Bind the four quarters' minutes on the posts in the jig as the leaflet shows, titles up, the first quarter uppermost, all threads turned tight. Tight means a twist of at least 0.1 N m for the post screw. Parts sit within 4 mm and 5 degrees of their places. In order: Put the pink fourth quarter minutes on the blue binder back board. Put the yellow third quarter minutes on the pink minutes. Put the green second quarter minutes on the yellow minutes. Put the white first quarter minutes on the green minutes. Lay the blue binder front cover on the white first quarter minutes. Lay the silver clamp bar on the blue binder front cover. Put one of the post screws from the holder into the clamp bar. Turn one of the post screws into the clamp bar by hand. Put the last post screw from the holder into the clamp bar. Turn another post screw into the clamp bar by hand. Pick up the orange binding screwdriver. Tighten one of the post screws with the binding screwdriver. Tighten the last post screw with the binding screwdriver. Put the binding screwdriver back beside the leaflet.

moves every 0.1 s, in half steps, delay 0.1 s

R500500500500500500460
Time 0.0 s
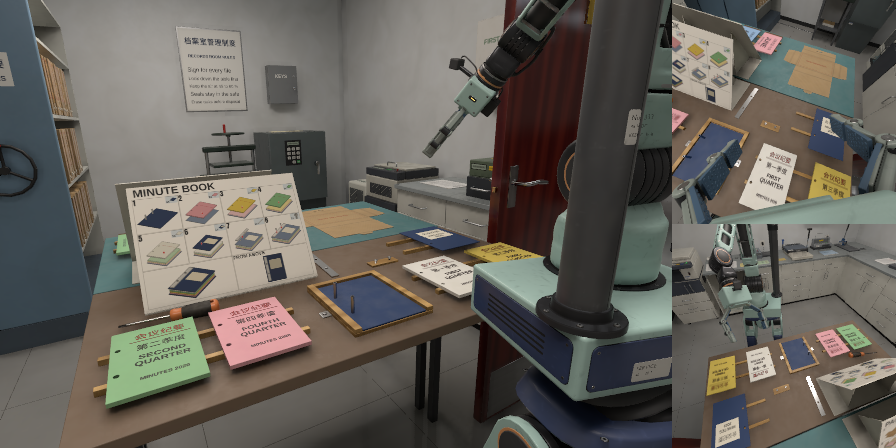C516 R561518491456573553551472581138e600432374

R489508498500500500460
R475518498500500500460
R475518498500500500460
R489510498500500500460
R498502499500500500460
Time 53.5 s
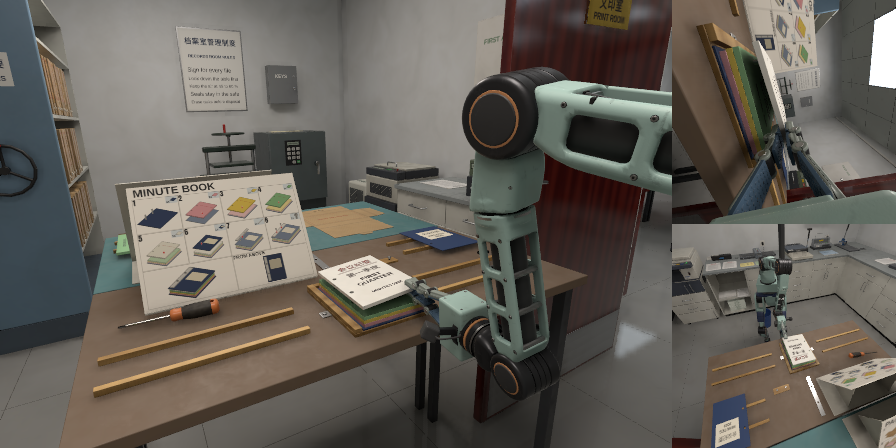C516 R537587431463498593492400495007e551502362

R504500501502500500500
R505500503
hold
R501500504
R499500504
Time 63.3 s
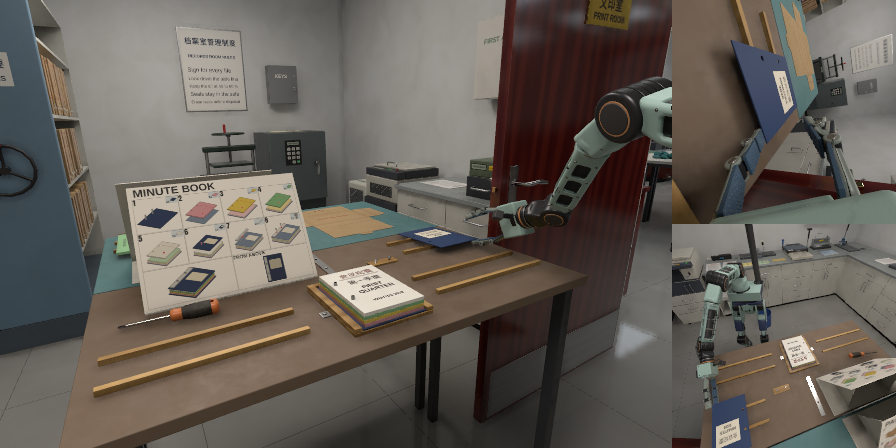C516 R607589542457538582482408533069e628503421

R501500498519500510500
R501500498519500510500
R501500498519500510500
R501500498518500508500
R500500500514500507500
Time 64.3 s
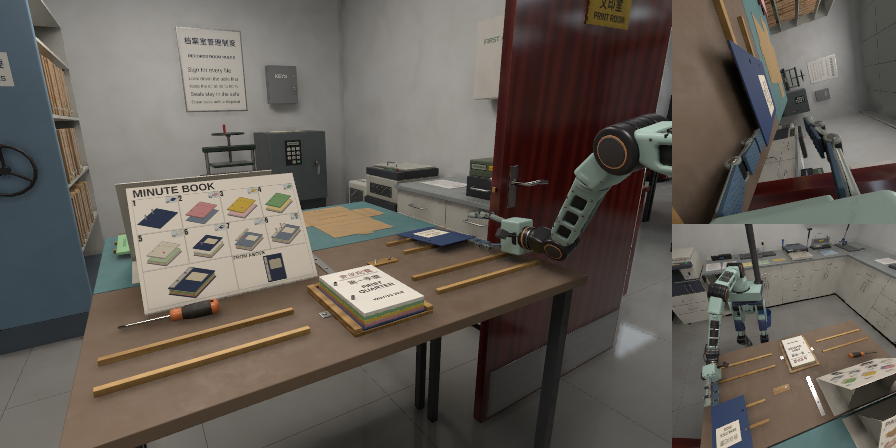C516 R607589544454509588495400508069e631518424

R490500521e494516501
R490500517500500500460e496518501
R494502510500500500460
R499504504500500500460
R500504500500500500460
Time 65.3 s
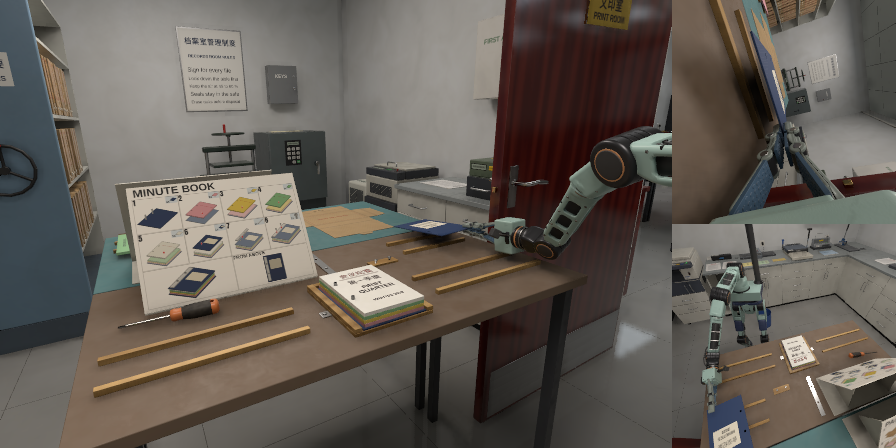C516 R605590548453509588495400508003e630522424

hold
hold
hold
R500496500
hold
hold
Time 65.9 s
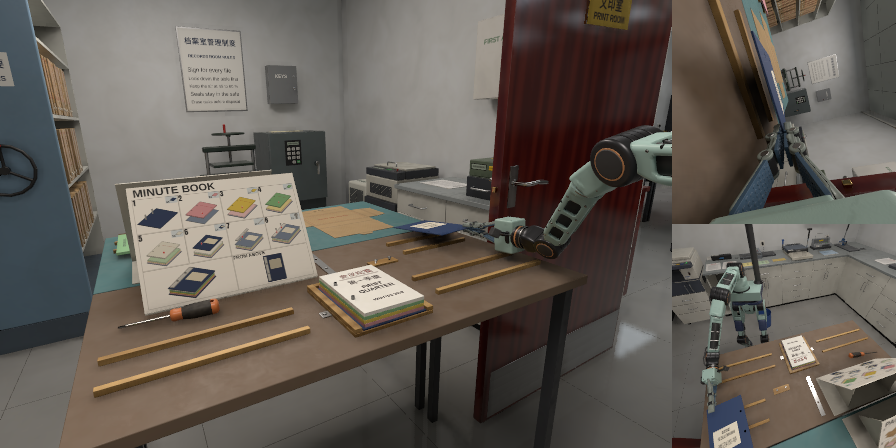C516 R605589548453509588495400508002e630522424

hold
R479490462502502500500
R457482422504502499500
R445478406506502499500
R446486410504502499500e447444477
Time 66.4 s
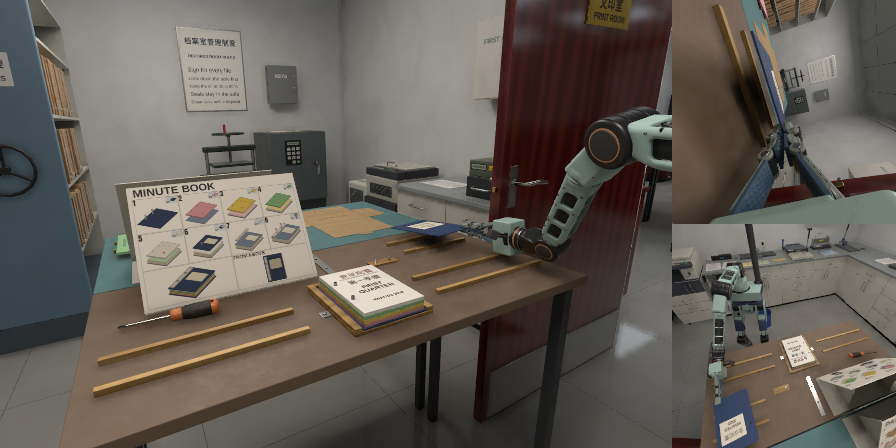C516 R599587537455508589494400507002e625514422

R446492410504502499500e447456475
R446492408506502499500e450460473
R448492409506502499500e455468474
R448494408e457472473
R447494406504500499500e456474471
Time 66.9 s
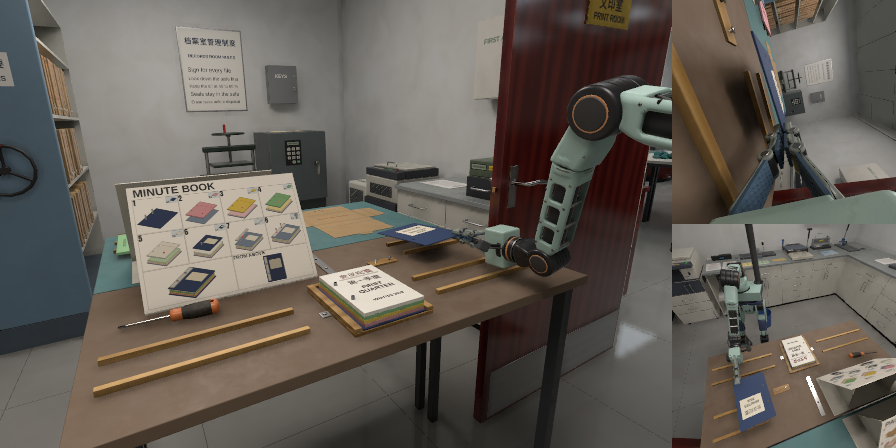C516 R585585513457506590492400503002e612501415

R445494406505502497500
R445494406506502499500
R445494406506502499500
R450494409
R448494408504502499500e455494465
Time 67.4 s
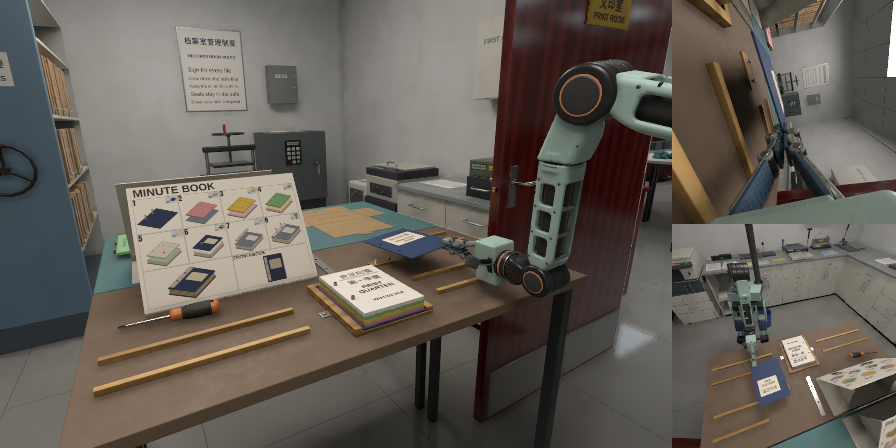C516 R570583488459504591490400500002e600495407

R447494406506502499500e450496460
R445494406506502499500
R448494408506502499500
R448494408
R447496406504500499500
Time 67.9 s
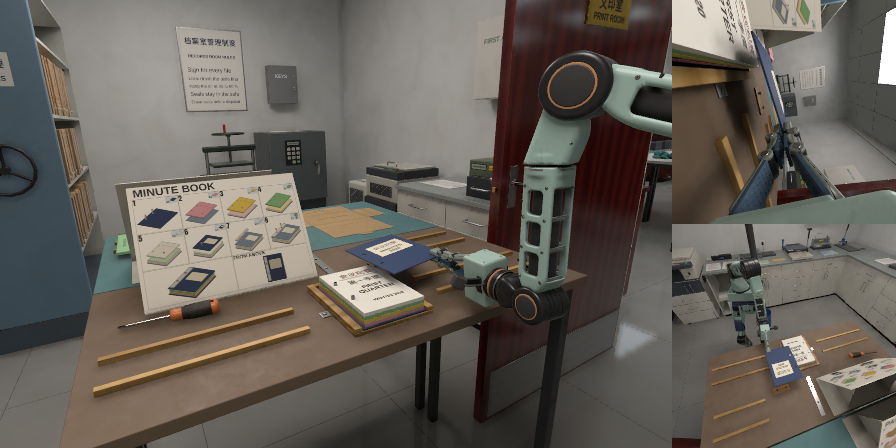C516 R555582460461501592488401496002e587493395

R450496409506502499500
R450498409506502499500
R448502411504502499500
R455506422504502499500
R465506438504500499500
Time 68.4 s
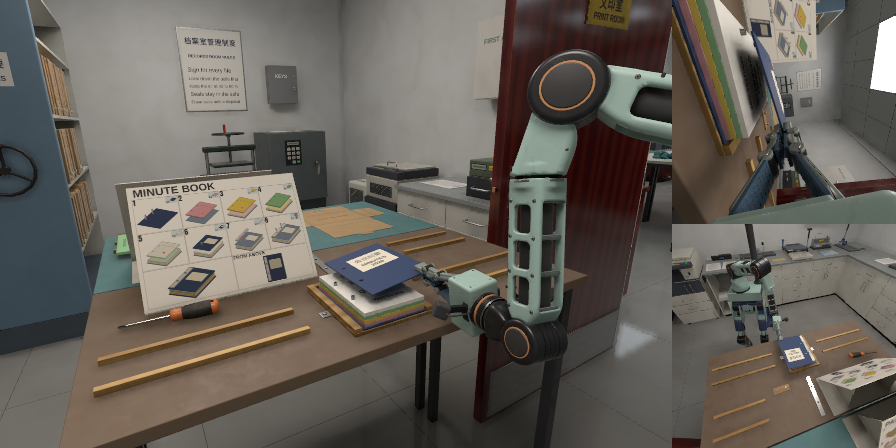C516 R542581438463499593486401493002e578495387

R482504467
R493502489
hold
hold
R500508500e492510492
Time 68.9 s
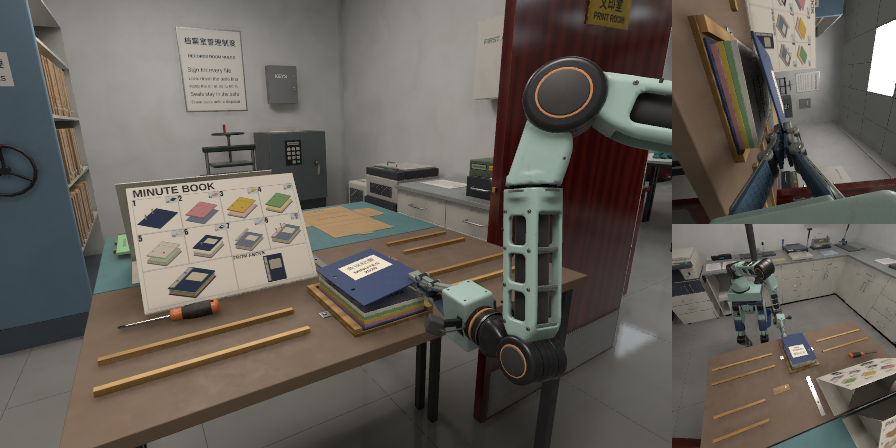C516 R539582431463498593486401492002e574498383

R499518502e490518494
R496520501500500502500
R498514500
R502506500
R504502501
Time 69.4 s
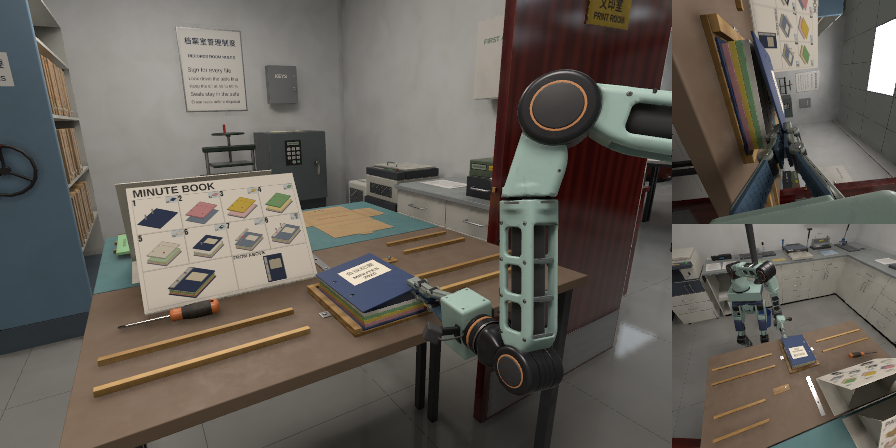C516 R538586432463497593486401492002e573502382

R505502503
R505500503
hold
R500500502
R499500504
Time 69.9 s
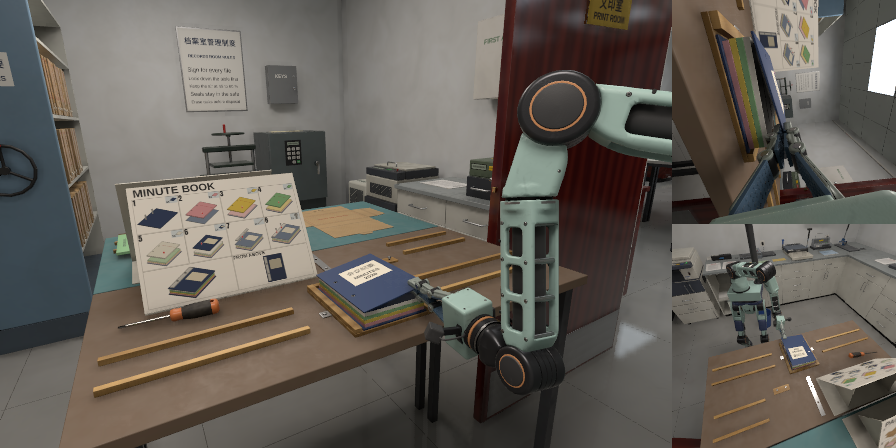C516 R539586432463498593486401492002e573502382

hold
R500500500
R500502498
hold
hold
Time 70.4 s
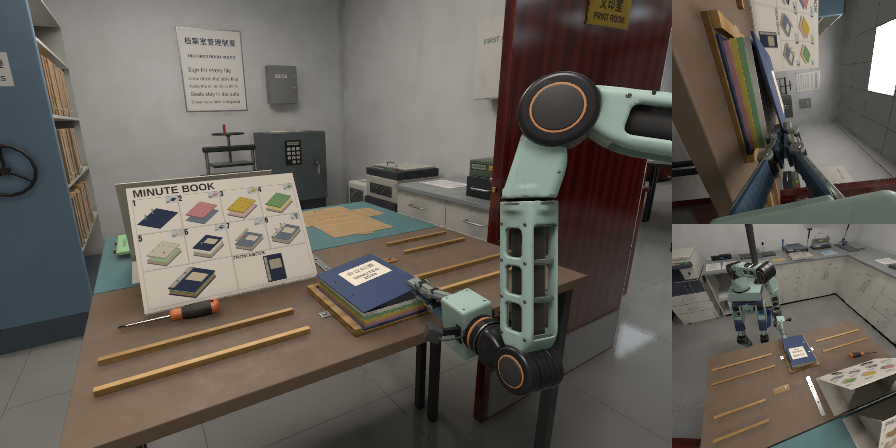C516 R539587432463497593486401492002e573502382

hold
R500500500500500500510
R500500500500500500507
hold
hold
R504500501
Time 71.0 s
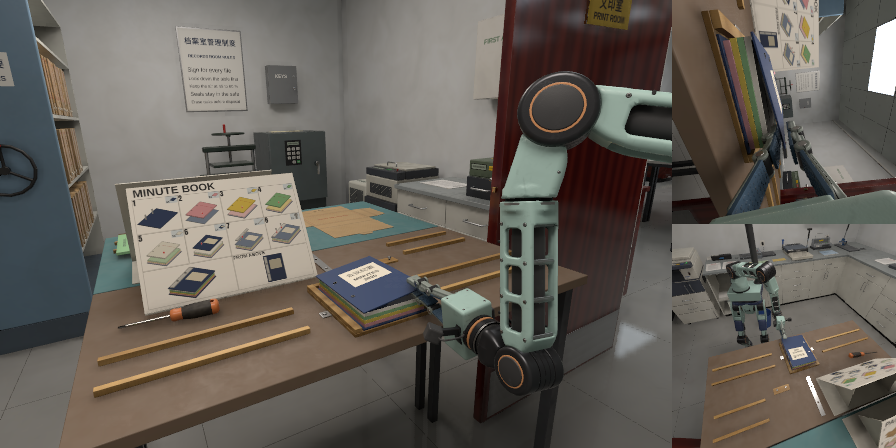C516 R539587432463498593486401492013e573502382

R515500501
R523500503
R528500504
R530498503498500500509
R529494499494498501500
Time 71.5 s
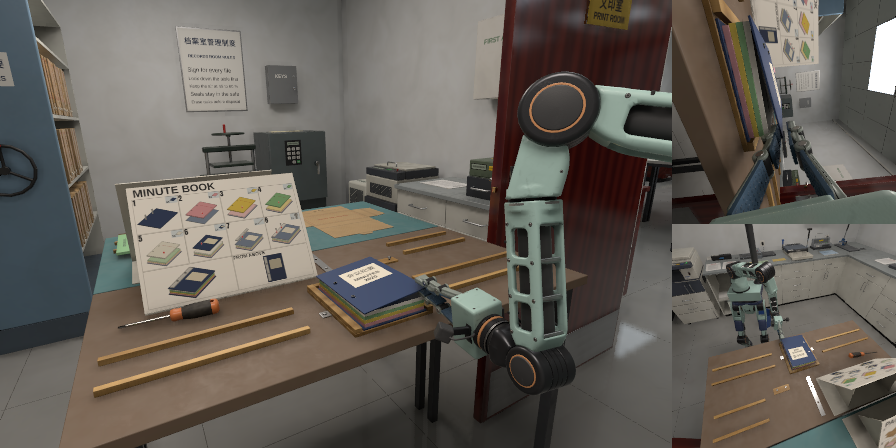C516 R544587433463498593486401492013e574502384

R529482493486496501500
R529468485476494502500
R528456479468492503500
R528456477464490504500
R520466481472492502500
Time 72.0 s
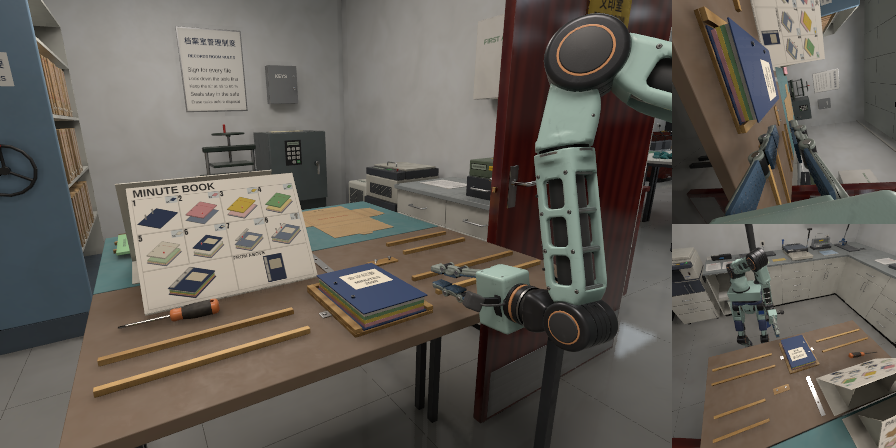C516 R552579429457516589488401512022e582486386

R510484491
R500498498
R498502500500500500500
hold
hold
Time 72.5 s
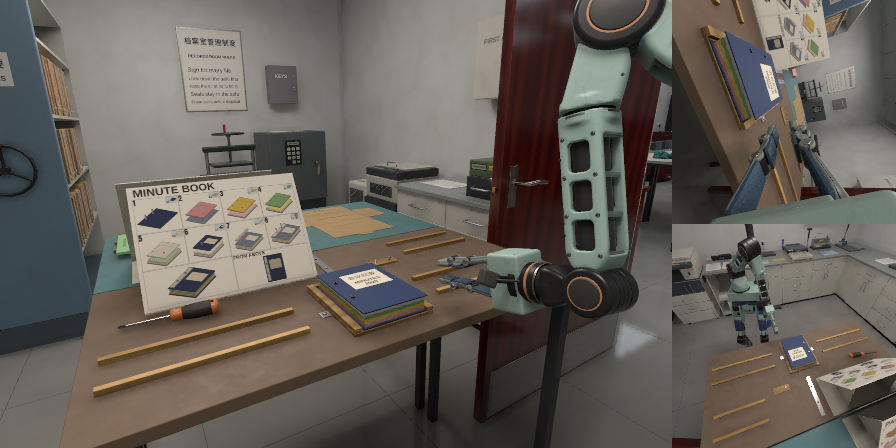C516 R554576427455524586489403521022e590474386

R497502503500498498500
R495504505497498497500
R494506508496498493500
R490508509495496489500
R486512509493494487500
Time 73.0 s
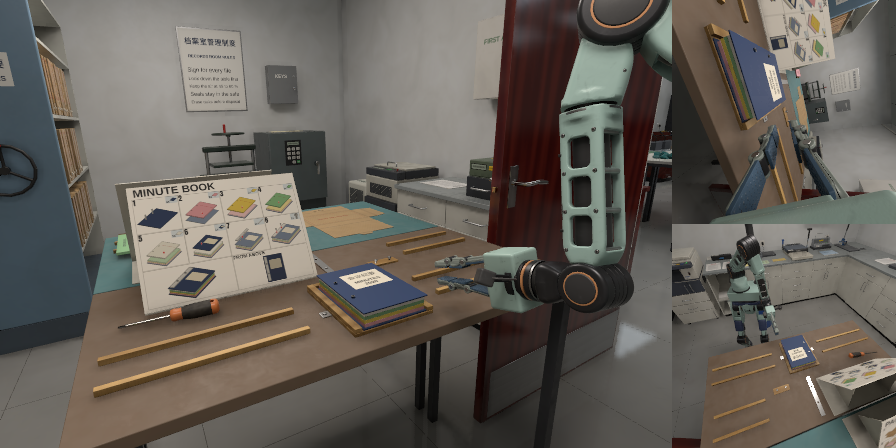C516 R553577429454527585484404523022e591472386

R486514511490492484500
R484514512490488482500
R480512513491486479500
R482512510490484476500
R484510510488482474500
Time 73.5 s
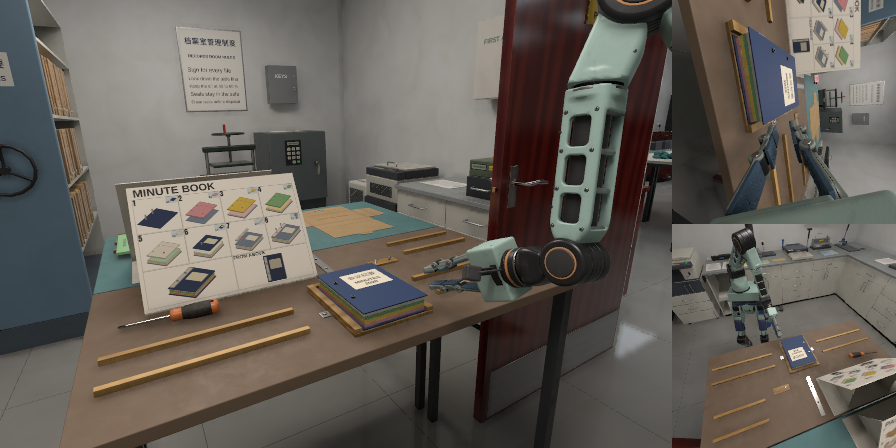C516 R548581432452542577466410528022e596466385

R486504509487480472500
R489502505489476470500
R494496501488472468500
R500492502488470468500
R508486500488470468500
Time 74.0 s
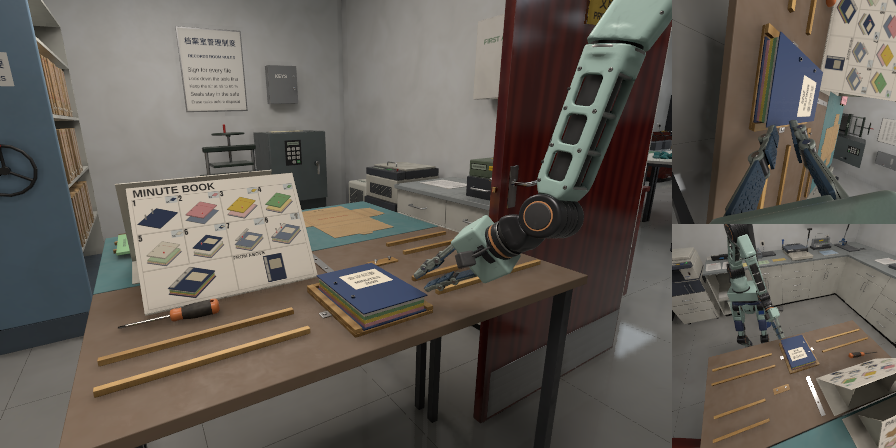C516 R545581434452565559434429524022e607454379

R517482494488468466500
R525476492490466465500
R535472492490466465500
R545466490490466467500
R552462486488466468500
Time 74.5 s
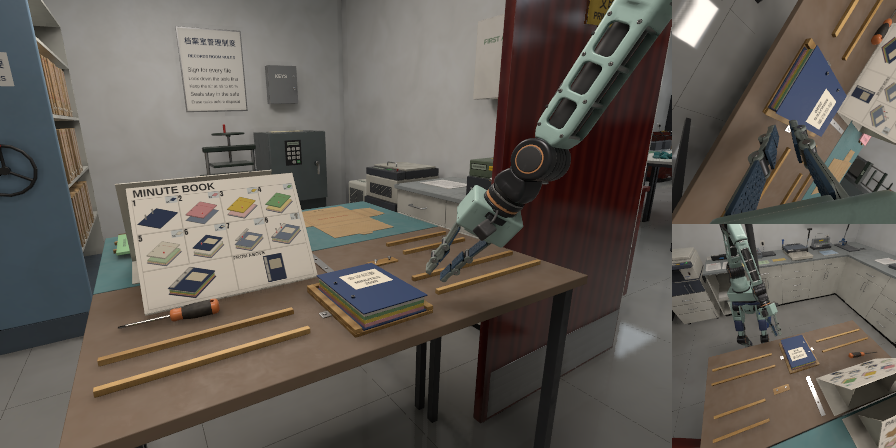C516 R553574432460584538411455505022e618444371

R560456484488466468500e539474466
R564454483488468468500e534476461
R565450479487470470500e533478464
R571450479487474472500
R571450477488474474500
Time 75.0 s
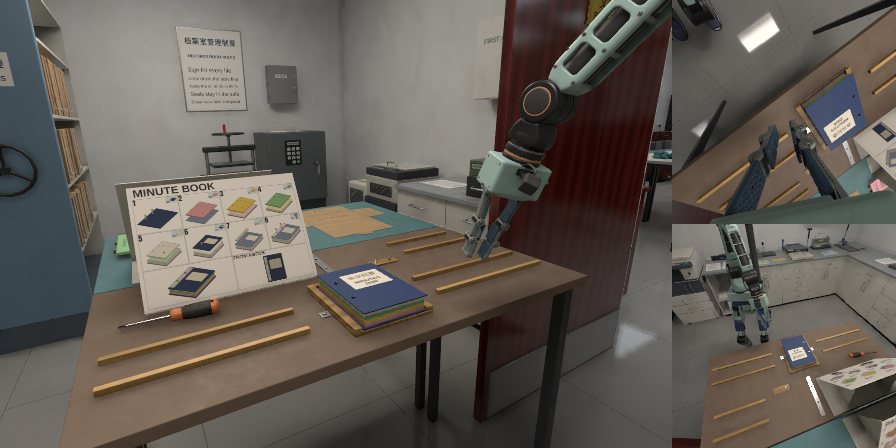C516 R569562427476595520404479482022e627438363

R571450477488476476500
R565452479487480478500
R561456480487482480500
R555458479490484484500
R547464481491488486500
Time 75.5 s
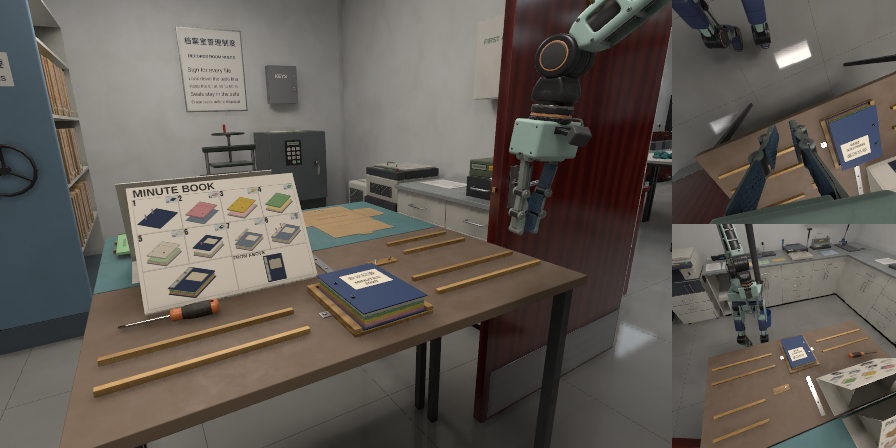C516 R588548420493600506407496463022e636434353

R539470483491492488500
R528478487492494492500
R519484492495494495500
R509492496497496497500
hold
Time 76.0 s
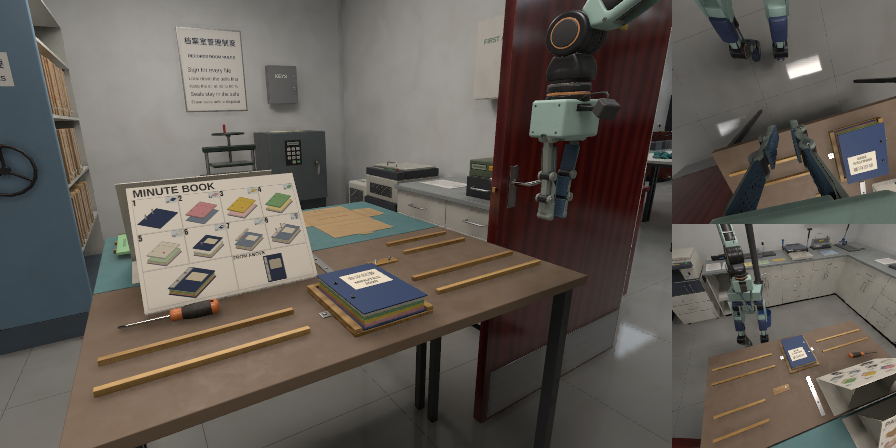C516 R595542417499600500410499457022e638433351

R500502500
hold
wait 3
B501501500
B503504500
B505509500
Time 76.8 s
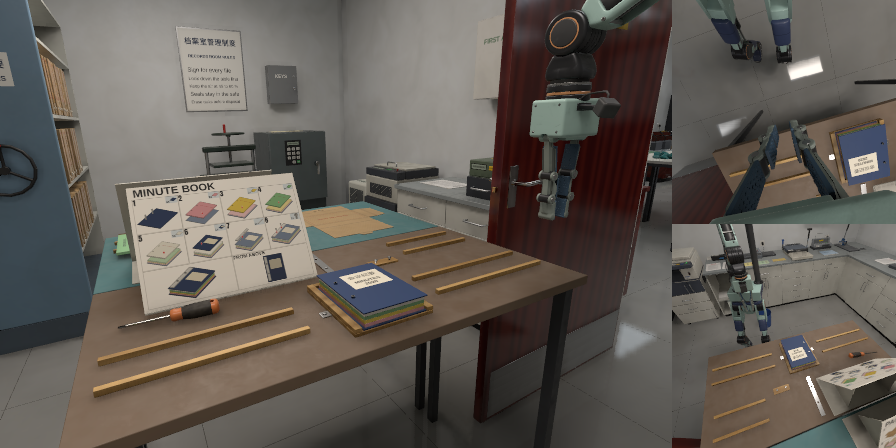C516 R595542417500600500410500457022e638433351

B508513500
B511517500
B514521501
B516524501
B518527501
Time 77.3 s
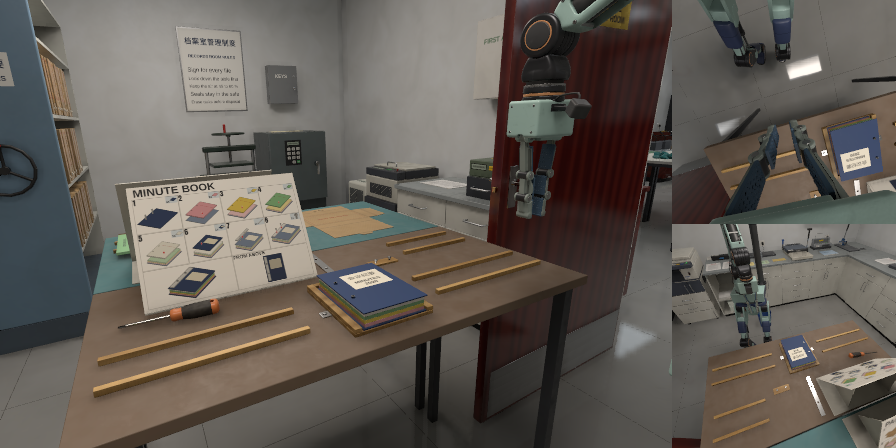C516 R585542421500600500410500457022e629433354

B520530500
B521532500
B523534501
B524536501
B525537501
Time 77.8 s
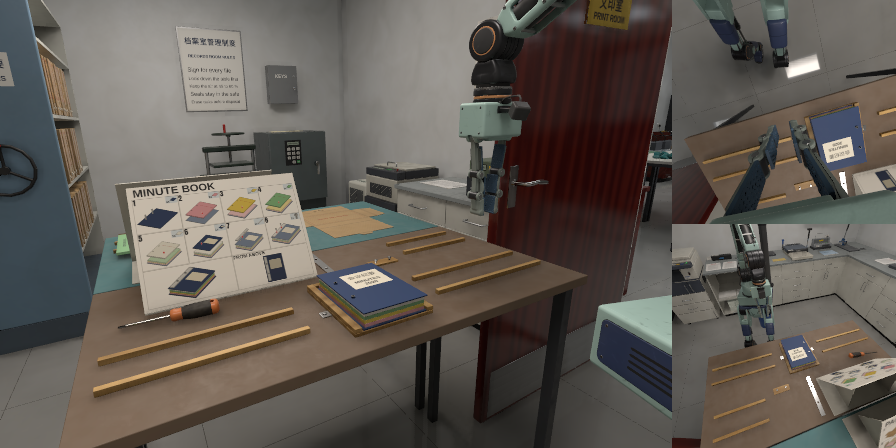C516 R566542429500600500410500457022e611433362

B524537501
B525538501
B525538500
B524536500
B524535501
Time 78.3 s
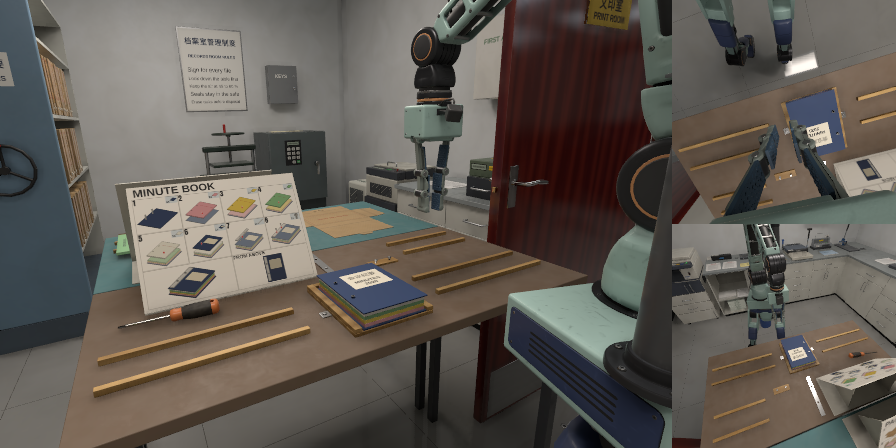C516 R543542438500600500410500457022e588433371

B523534501
B521532501
B519529500
B517526500
B515523501
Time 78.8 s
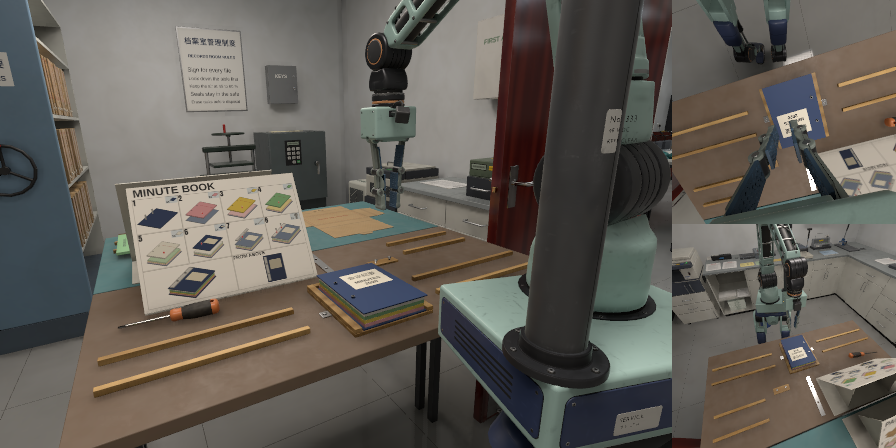C516 R522542446500600500410500456022e564433380

B512519501
B510515500
B508511500
B505507500
hold
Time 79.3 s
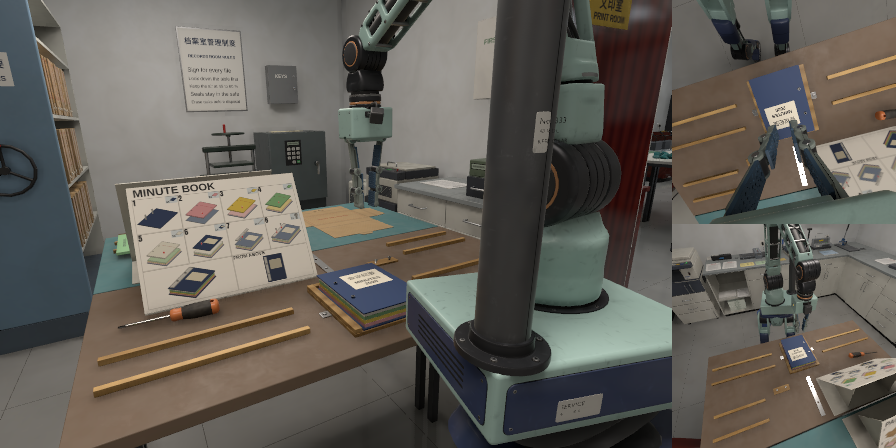C516 R513542450500600500410500456022e557433383

hold
hold
hold
hold
R487530524500500500516
R475558549
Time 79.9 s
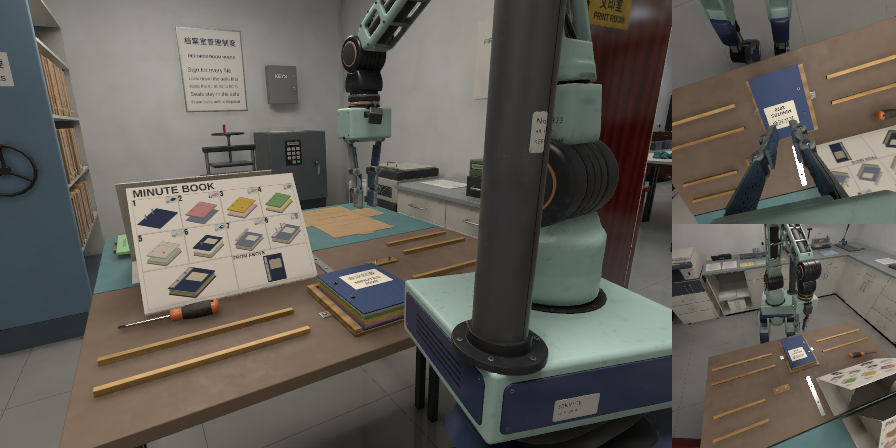C516 R513542450500600500410500456022e556433384

R469572561
R471570560
R472568558
R470568558502502501500
R470568558
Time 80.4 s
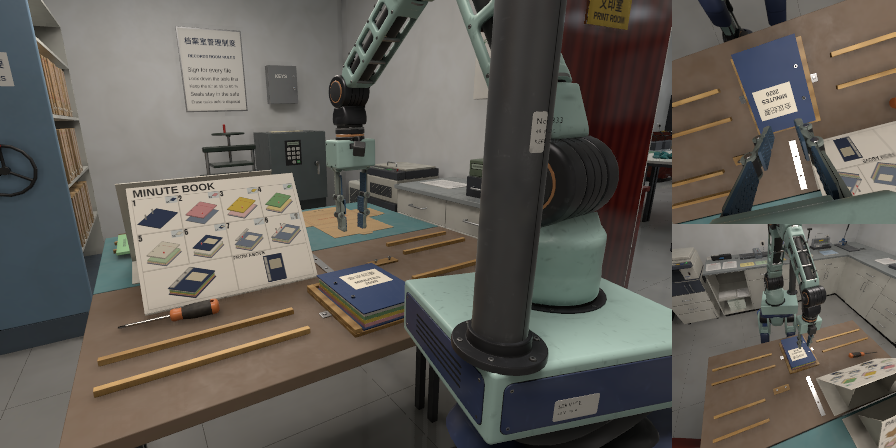C516 R506560464500600499410500456038e544441403

R471568560
R471570560
R470568558
R470568558
R472566558
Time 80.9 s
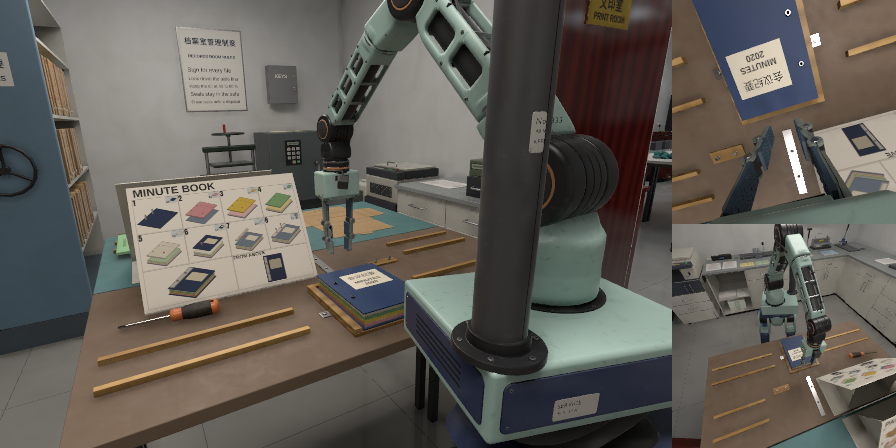C516 R498579480500600499410500457038e534456421

R477558551
R482542539
R490522521
R497506507
hold
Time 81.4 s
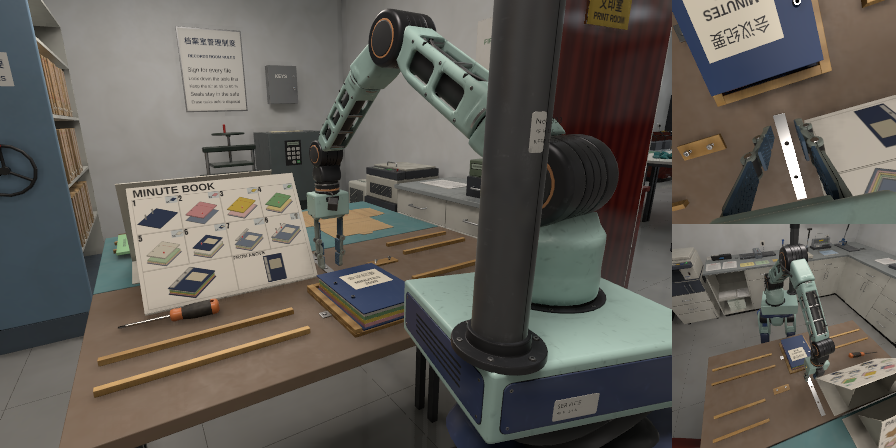C516 R492592492500600499410500457038e528470432

R500500500500502500500
hold
R500500500500500500500
hold
R502502500
